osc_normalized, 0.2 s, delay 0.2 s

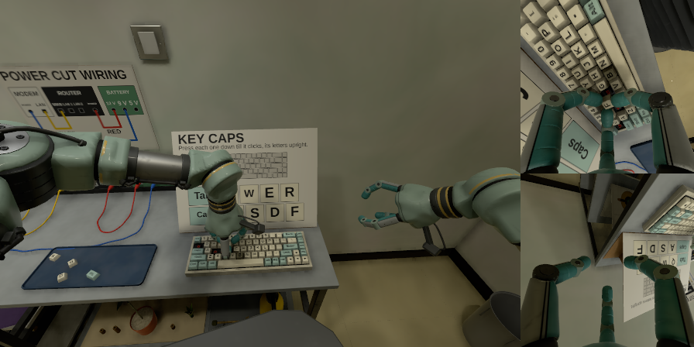R 395 -406 130, 65 27 -71, 26 80 54, 56, tips 0 -36 147, 31 18 147, -31 18 146. L 453 -41 46, 0 1 -100, -98 22 0, 15, tips 0 15 133, 14 -8 133, -14 -8 133. Base. Camera 108 -28 535, 77 -22 -60, -28 -96 0

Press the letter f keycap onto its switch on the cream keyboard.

[0.000, 0.000, 0.000, 0.000, 0.000, 0.000, 0.22, 0.000, 0.000, 0.000, 0.000, 0.000, 0.000, 0.000, 0.000, 0.000, -0.002, 0.001, -0.010, 0.000, 0.000, 0.000, 1.00, 0.000, 0.000, 0.000, 0.000, 0.000, 0.000, 0.000, 0.000, 0.000, 0.000, 0.000, 0.000]
